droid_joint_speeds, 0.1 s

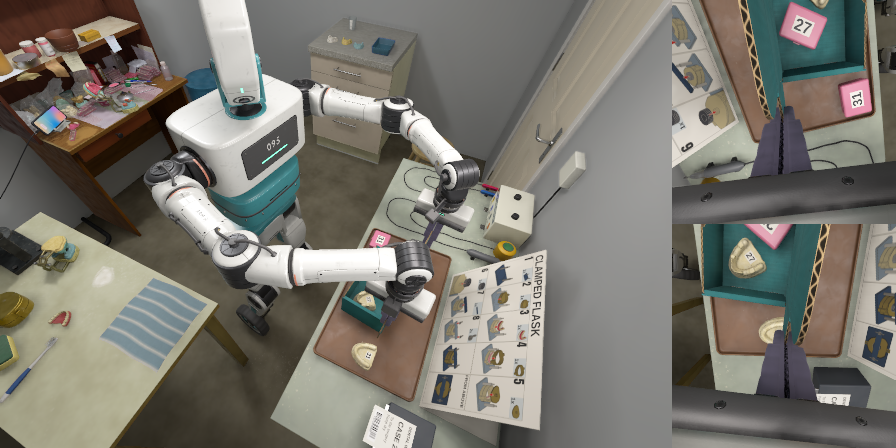R joints 98 15 -90 49 -86 96 -58, 609 -148 185, 0 0 -100, 100 6 0, 2. L joints 96 13 -86 53 -88 98 -46, 594 112 187, 0 0 -100, -100 -6 0, 2. Torso joints 397. Base. Camera 639 -439 881, -33 51 -79, 82 58 3

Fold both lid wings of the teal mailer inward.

[0.01, 0.08, 0.00, 0.18, 0.01, 0.00, 0.62, 1.00, 0.00, 0.06, 0.00, 0.15, 0.01, 0.01, 0.70, 1.00, 0.000, 0.000, 0.000, 0.00]
